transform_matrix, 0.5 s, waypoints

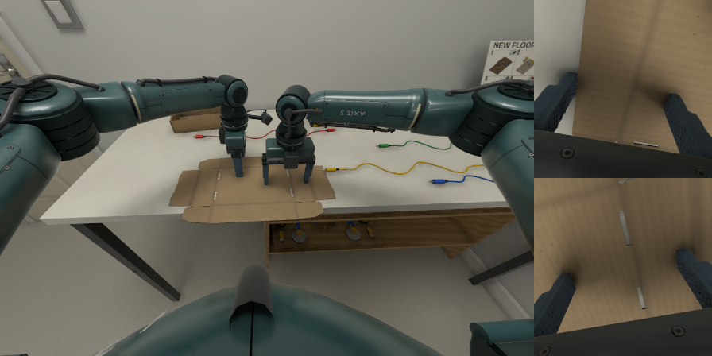R 476 -79 864, 1 0 -100, -1 -100 0, 100. L 556 52 864, -1 0 -100, -100 1 1, 86. Base. Camera 109 -5 1225, 72 -4 -69, -6 -100 0
right matrix: 1.000 -0.005 0.007 0.476 -0.005 -1.000 0.001 -0.079 0.007 -0.001 -1.000 0.864; gripper: 0.100
left matrix: -0.006 -1.000 -0.012 0.556 -1.000 0.006 -0.003 0.052 0.003 0.012 -1.000 0.864; gripper: 0.086
base: 0.000 0.000 0.000

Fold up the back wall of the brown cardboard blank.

right matrix: 1.000 -0.005 -0.003 0.476 -0.005 -1.000 -0.016 -0.079 -0.003 0.016 -1.000 0.850
left matrix: -0.010 -1.000 -0.017 0.561 -1.000 0.010 -0.002 0.052 0.002 0.017 -1.000 0.863; gripper: 0.085
